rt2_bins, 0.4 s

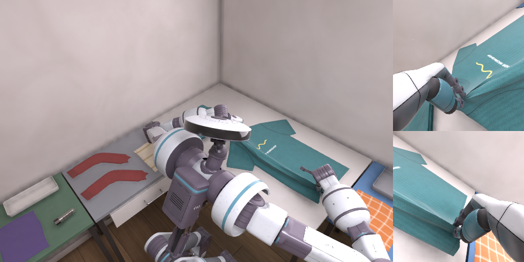R 618 -291 97, 0 0 -100, 100 1 0, 0, tips 22 46 154, 32 64 155, 6 62 153. L 619 306 99, 0 1 -100, -100 0 0, 1, tips 23 -42 154, 36 -61 154, 6 -65 155. Base. Camera -397 -530 1292, 48 58 -66, 74 -67 -5

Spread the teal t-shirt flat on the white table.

0 130 128 130 128 128 128 255 128 128 128 128 128 128 128 128 128 130 128 130 128 128 128 255 128 128 128 128 128 128 128 128 128 128 128 128
